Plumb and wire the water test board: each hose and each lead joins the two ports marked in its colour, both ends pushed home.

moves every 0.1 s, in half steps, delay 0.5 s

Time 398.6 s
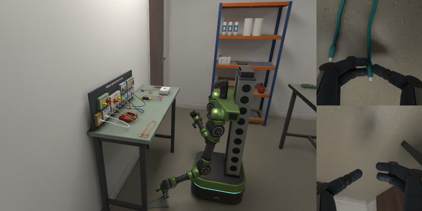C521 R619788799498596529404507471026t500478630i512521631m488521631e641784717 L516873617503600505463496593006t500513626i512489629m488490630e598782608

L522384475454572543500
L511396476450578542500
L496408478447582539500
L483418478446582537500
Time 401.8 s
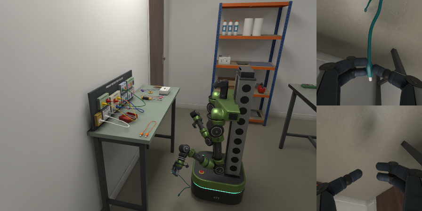C521 R619788799498596529404507471026t500478630i512521631m488521631e641784717 L535791598464593504495502400006t500513626i512489629m488490630e629782609

hold
hold
hold
R499498498 L502496499
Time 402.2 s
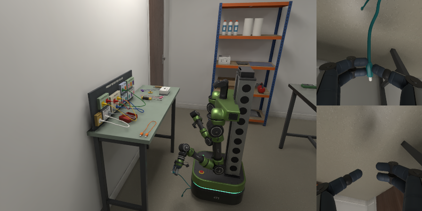C521 R619788799498596529404507471026t500478630i512521631m488521631e641784717 L535790598466594503491500400006t500513626i512489629m488490630e629782609

R499492498 L502492499
R500484500e500486500 L500484500e500486500
R500476500e500474500 L500476500e500474500
R500466500e501464498 L500466500e502464499
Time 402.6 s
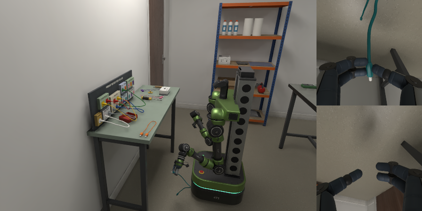C521 R619788799498596529404507471026t500478630i512521631m488521631e641784717 L535790598466594503491500400006t500513626i512489629m488490630e629782609

R502458499e501458498 L502460499e502456499
R502450499e500452500 L502450499e500452500
R502442499e497448505 L502442499e496450501
R500436500e496448507 L500436500e492450500
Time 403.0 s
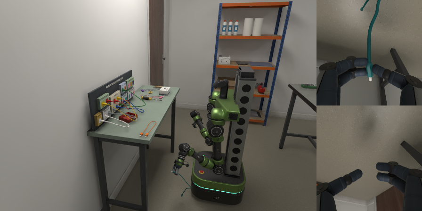C521 R619787799498596529404507471026t500478630i512521631m488521631e641783717 L535789598466594503491500400006t500513626i512489629m488490630e628782609

R500438500e495448506 L500438500e492450500
R500442500e499448502 L500442500e496448501
R500448500e500448500 L502448499e500448500
R500448500e500448500 L502448499e500448500
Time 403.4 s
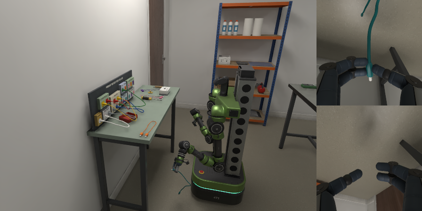C521 R619779799498596529404507471026t500478630i512521631m488521631e641774718 L535781598466594503491500400006t500513626i512489629m488490630e628773609

R500450500e501448498 L502450499e502448499
R502448499e500448500 L500448500e500448500
R502446499e500448500 L500446500e500448500
R502446499e500448500 L500448500e500448500
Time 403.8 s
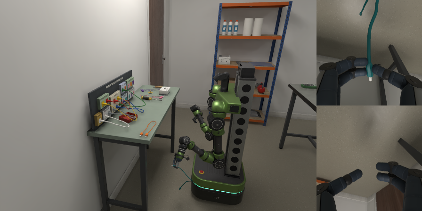C521 R619769799498596529404507471026t500478630i512521631m488521631e640765718 L535771598466594503492500400006t500513626i512489629m488490630e627764609

R500446500e500448500 L502446499e500448500
R500448500e500448500 L502448499e500448500
R500448500e500448500 L502448499e500448500
R502450499e501448498 L500450500e502448499
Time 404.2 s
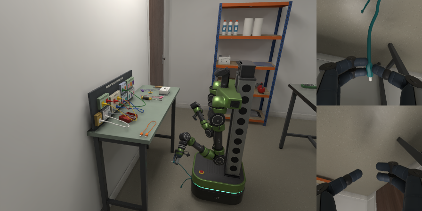C521 R619760799498596529404507471026t500478630i512521631m488521631e640756718 L535762598466594503491500400006t500513626i512489629m488490630e627755609

R502446499e500448500 L500446500e500448500
R502446499e500448500 L500448500e500448500
R500448500e500448500 L501448498e500448500
R499448498e500448500 L501448498e500448500
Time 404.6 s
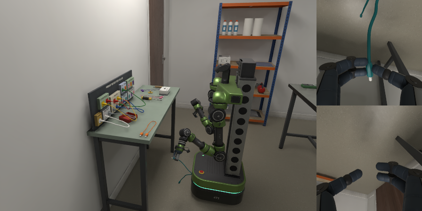C521 R619751799498596529404507471026t500478630i512521631m488521631e640747718 L535753598466594503491500400006t500513626i512489629m488490630e627746609

R499448498e500448500 L502448499e500448500
R502446499e500448500 L500446500e498448501
R502448499e501448498 L500448500e500448500
R502448499e502448499 L502448499e500448500
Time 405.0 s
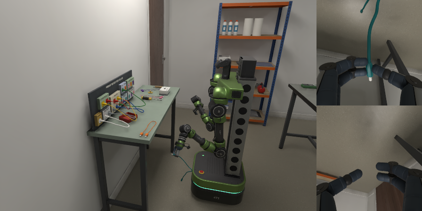C521 R619743799498596529404507471026t500478630i512521631m488521631e640740718 L535745598466594503491500400006t500513626i512489629m488490630e627739609

R502448499e500448500 L502448499e500448500
R502448499e500448500 L502448499e500448500
R502446499e500448500 L500446500e498448501
R500446500e500448500 L500446500e498448501
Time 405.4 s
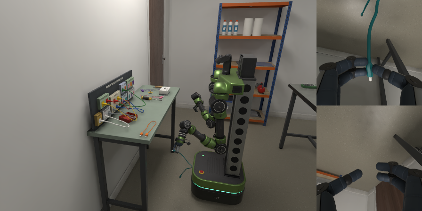C521 R619733799498596529404507471026t500478630i512521631m488521631e640729718 L535735598466594503491500400006t500513626i512489629m488490630e627728609

R500446500e500448500 L502446499e500448500
R500448500e500448500 L502448499e500448500
R502448499e501448498 L502448499e502448499
R501448498e501448498 L501448498e502448499
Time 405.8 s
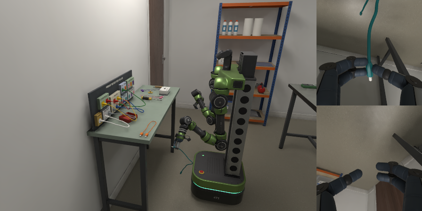C521 R619725799498596529404507471026t500478630i512521631m488521631e640722718 L535727598466594503492500400006t500513626i512489629m488490630e628721609

R501450498e501448498 L501452498e502448501
R502456499e503448495 L502458499e506448500
R502466499e504454493 L500466500e508454500
R502476499e503466495 L500474500e504466501
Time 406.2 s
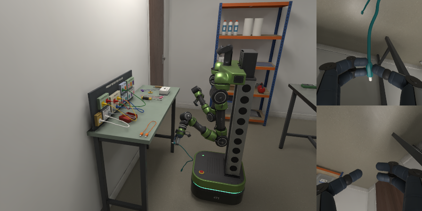C521 R619716799498596529404507471026t500478630i512521631m488521631e640713718 L535718598466594503491500400006t500513626i512489629m488490630e628712609

R502484499e501482498 L502482499e502482499
L502490499
hold
hold
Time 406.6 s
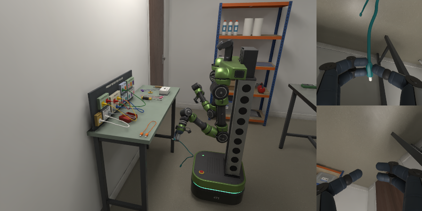C521 R619707799498596529404507471026t500478630i512521631m488521631e640704718 L535710598466594503492500400006t500513626i512489629m488490630e628703609

hold
hold
hold
hold
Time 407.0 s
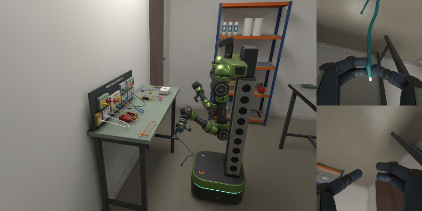C521 R619704799498596529404507471026t500478630i512521631m488521631e641700717 L535707598466594503492500400006t500513626i512489629m488490630e629699609

hold
hold
R499492498e500492500 L502492499e500492500
R499484498e500484500 L502484499e500484500
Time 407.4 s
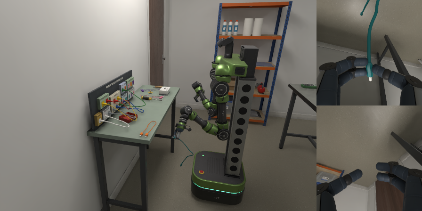C521 R619704799498596529404507471026t500478630i512521631m488521631e641700717 L535707598466594503491500400006t500513626i512489629m488490630e629699609

R500474500e500474500 L502474499e500474500
R502466499e500466500 L502466499e500466500
R502456499e500458500 L499456498e498458501
R502448499e499452502 L499448498e496452501
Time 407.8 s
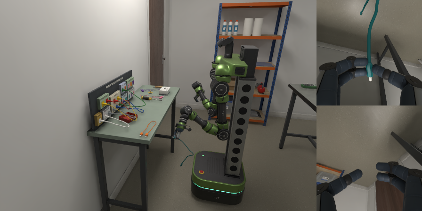C521 R619704799498596529404507471026t500478630i512521631m488521631e641700717 L535707598466594503492500400006t500513626i512489629m488490630e629699609

R502440499e497448505 L502440499e494450500
R502438499e495448506 L502438499e494450500
R502438499e497448505 L502438499e494450500
R502444499e499448502 L502444499e496448501
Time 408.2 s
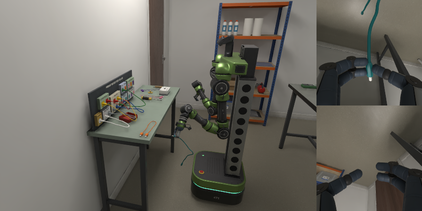C521 R619700799498596529404507471026t500478630i512521631m488521631e641696717 L535703598466594503492500400006t500513626i512489629m488490630e629695609

R502446499e500448500 L502448499e500448500
R500448500e500448500 L502448499e500448500
R500446500e500448500 L502448499e500448500
R500448500e500448500 L502448499e500448500
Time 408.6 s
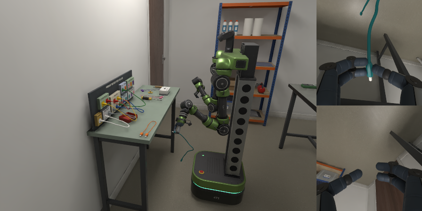C521 R619691799498596529404507471026t500478630i512521631m488521631e640688718 L535693598466594503491500400006t500513626i512489629m488490630e628687609

R501448498e500448500 L501446498e500448500
R501448498e501448498 L501448498e500448500
R501446498e500448500 L500446500e498448501
R502446499e500448500 L500448500e500448500
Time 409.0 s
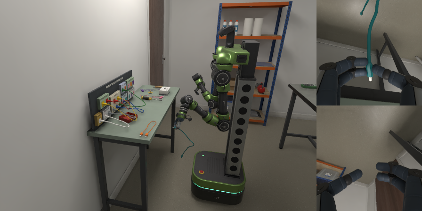C521 R619681799498596529404507471026t500478630i512521631m488521631e640679718 L535684598466594503492500400006t500513626i512489629m488490630e628678609

R502448499e500448500 L502448499e500448500
R502446499e500448500 L502446499e500448500
R502448499e500448500 L502446499e500448500
R502448499e500448500 L502448499e500448500
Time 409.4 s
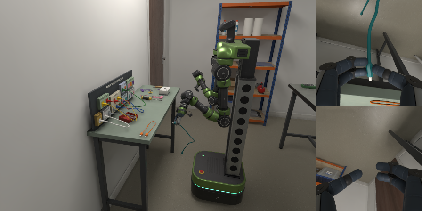C521 R619672799498596529404507471026t500478630i512521631m488521631e640670718 L535675598466594503492500400006t500513626i512489629m488490630e628669609

R502450499e502448499 L501450498e502448499
R502448499e500448500 L501448498e500448500
R502448499e500448500 L502448499e500448500
R502446499e500448500 L502446499e500448500
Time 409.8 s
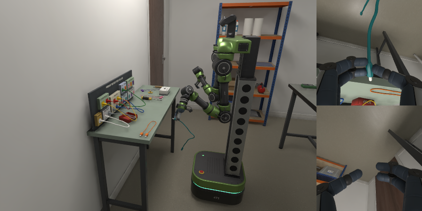C521 R619662799498596529404507471026t500478630i512521631m488521631e640659718 L535665598466594503492500400006t500513626i512489629m488490630e627658609

R502444499e500448500 L502446499e500448500
R501444498e500448500 L502444499e498448501
R501448498e500448500 L502448499e500448500
R502448499e500448500 L502448499e500448500
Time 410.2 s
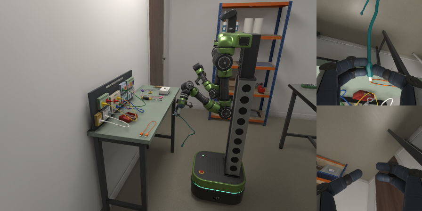C521 R619653799498596529404507471026t500478630i512521631m488521631e640650718 L535656598466594503491500400006t500513626i512489629m488490630e628649609

R502448499e500448500 L502450499e500448500
R502448499e500448500 L501448498e500448500
R502448499e500448500 L501448498e500448500
R502448499e500448500 L502446499e500448500
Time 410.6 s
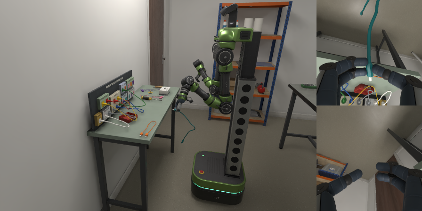C521 R619645799498596529404507471026t500478630i512521631m488521631e640643718 L535648598466594503492500400006t500513626i512489629m488490630e627642609

R502448499e500448500 L502446499e500448500
R501448498e500448500 L502446499e500448500
R501450498e501448498 L502450499e502448499
R501456498e503448495 L502458499e506448500
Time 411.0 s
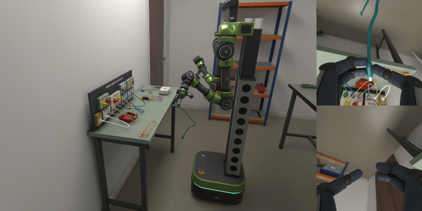C521 R619636799498596529404507471026t500478630i512521631m488521631e640634718 L535639598466594503491500400006t500513626i512489629m488490630e628633609

R502464499e504454493 L502466499e508452500
R502476499e503468495 L501476498e506466500
R502486499e501482498 L501484498e502482499
hold
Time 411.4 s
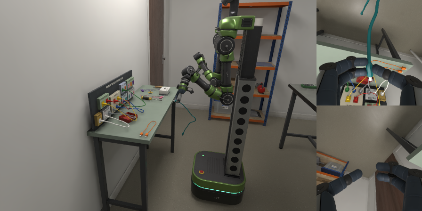C521 R619628799498596529404507471026t500478630i512521631m488521631e640625718 L535630598466594503491500400006t500513626i512489629m488490630e628624609

hold
hold
L502498499
hold
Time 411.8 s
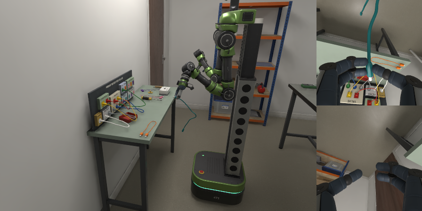C521 R619621799498596529404507471026t500478630i512521631m488521631e641616717 L535623598466594503492500400006t500513626i512489629m488490630e629615609

hold
L499496498
L484480496497500503500
L463462494492500509500
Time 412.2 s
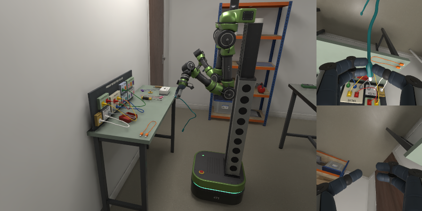C521 R619621799498596529404507471026t500478630i512521631m488521631e641616717 L535623598466594503492500400006t500513626i512489629m488490630e629615609

L431442493487500512500
L408426494484498515500
L402408508480500516500
L410394527476504518500
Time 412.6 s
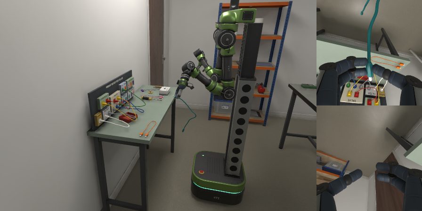C521 R619621799498596529404507471026t500478630i512521631m488521631e641616717 L535623598466594503491500400006t500513626i512489629m488490630e629615609

L426386552476508518500
R504498499 L438384571478510517500
L454388589479512515500
L466394602481514512500
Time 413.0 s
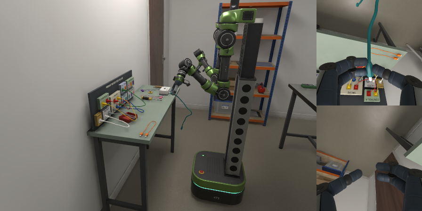C521 R619621799498596529404507471026t500478630i512521631m488521631e641616717 L522613597459591495492491401006t500513626i512489629m488490630e611616610

L481400612483514511500
L491404617484512511500
L500406619486510508500
L506404617487508506500
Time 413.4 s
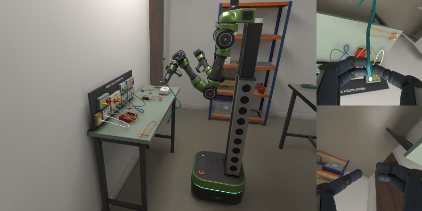C521 R618620799498596529404507471026t500478630i512521631m488521631e641616717 L509593605450585485489477403006t500513626i512489629m488490630e592613617

L517402614489506505500
L531402610492506507500
L549400600496504507500
L570404586503504510500
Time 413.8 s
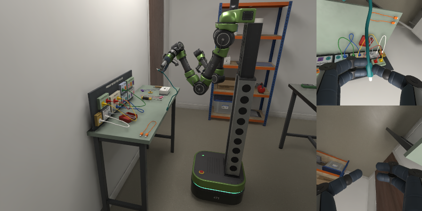C521 R619620799498596529404507471026t500478630i512521631m488521631e641616717 L505578622444581480485466407006t500513626i512489629m488490630e583609626

L595418551515506514500
L613436516525510520500
L607450495529510520500
L584462489525508515500
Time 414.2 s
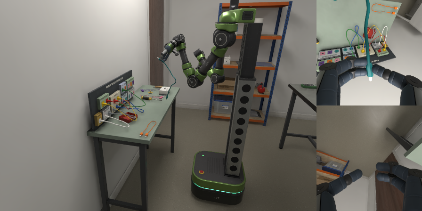C521 R619621799498596529404507471026t500478630i512521631m488521631e641616717 L507559645440576476482458411006t500513626i512489629m488490630e574599648

L550476491517504509500
L522490496507502504500
hold
hold
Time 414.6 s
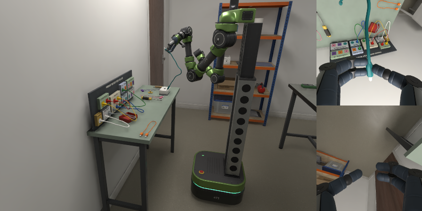C521 R619621800498596529404507471026t500478630i512521631m488521631e641616717 L523545654432572485482464408006t500513626i512489629m488490630e579594660

hold
hold
hold
L503498495
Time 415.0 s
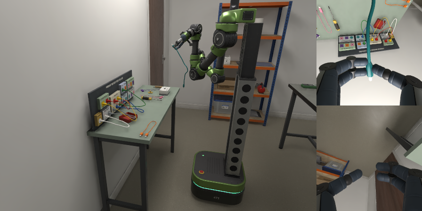C521 R619620799498596529404507471026t500478630i512521631m488521631e641616717 L532542654428569494481472406006t500513626i512489629m488490630e582593663

L505498494
L504498493
hold
L503500495
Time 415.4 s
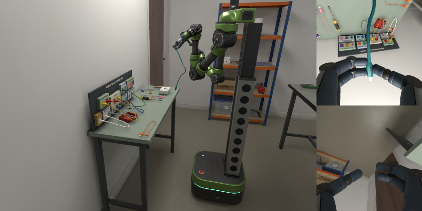C521 R619621799498596529404507471026t500478630i512521631m488521631e641616717 L531542654428569494481472406006t500513626i512489629m488490630e582593663

hold
hold
hold
hold
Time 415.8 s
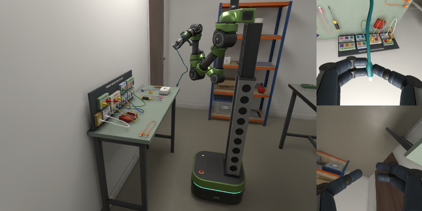C521 R619621799498596529404507471026t500478630i512521631m488521631e641616717 L532541653428569494481472406006t500513626i512489629m488490630e582593663

hold
hold
hold
hold
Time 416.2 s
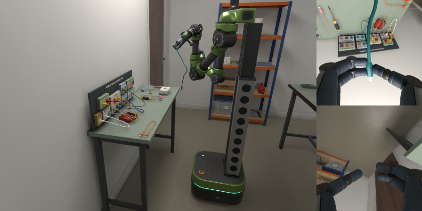C521 R619621799498596529404507471026t500478630i512521631m488521631e641616717 L532542653428569494481472406006t500513626i512489629m488490630e582593663

hold
hold
hold
hold
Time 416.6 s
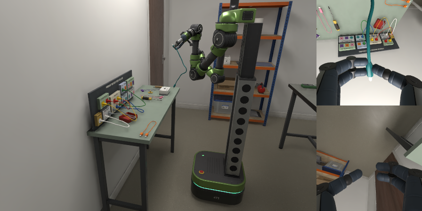C521 R619621799498596529404507471026t500478630i512521631m488521631e641616717 L532542653428569494481472406006t500513626i512489629m488490630e582593663

hold
hold
hold
hold
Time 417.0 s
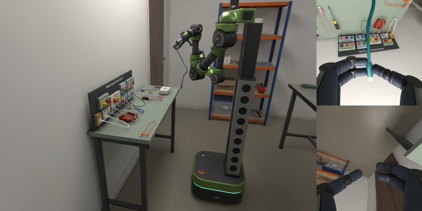C521 R619621799498596529404507471026t500478630i512521631m488521631e641616717 L532542653428569494481472406006t500513626i512489629m488490630e582593663

hold
hold
hold
hold
